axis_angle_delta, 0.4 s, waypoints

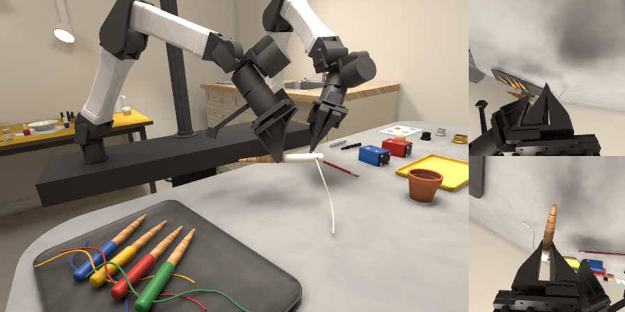R 447 71 107, 51 34 -79, -78 57 -25, 15. L 407 203 87, 31 -61 -72, 62 71 -34, 0. Camera 899 -231 312, -86 38 -34, 43 90 -6

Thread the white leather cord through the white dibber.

right position: 0.3 -0.2 0.3; rotation: 0.12 0.20 0.97 0.1; gripper: 1.0
left position: -0.2 0.2 0.2
